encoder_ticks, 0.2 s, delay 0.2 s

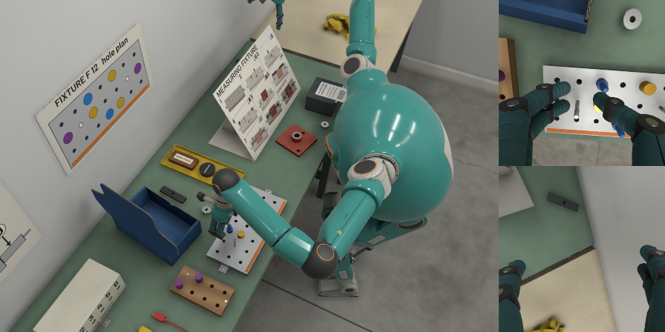R joints 77 123 -28 105 102 -94 53, 424 -515 256, 32 -26 -91, 73 -55 41, 126, tips 0 -75 146, 12 74 147, -12 74 147. L joints 92 90 -48 105 99 -97 109, 497 345 101, 9 -2 -100, -36 -93 -1, 26, tips 0 22 145, 12 -21 147, -12 -21 146. Torso joints 388. Base. Camera 357 1015 1272, 5 -61 -79, -100 -8 -1
2927,3452,1729,3237,3210,982,2654,126,0,-75,146,12,74,147,-12,74,147,3090,3071,1505,3248,3169,950,3290,26,0,22,145,12,-21,147,-12,-21,146,388,0,0,2048

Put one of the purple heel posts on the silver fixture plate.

2927,3451,1730,3237,3210,982,2654,126,0,-75,146,12,74,147,-12,74,147,2993,3210,1504,3168,3218,1173,3079,26,0,22,145,12,-21,147,-12,-21,146,388,0,0,2048
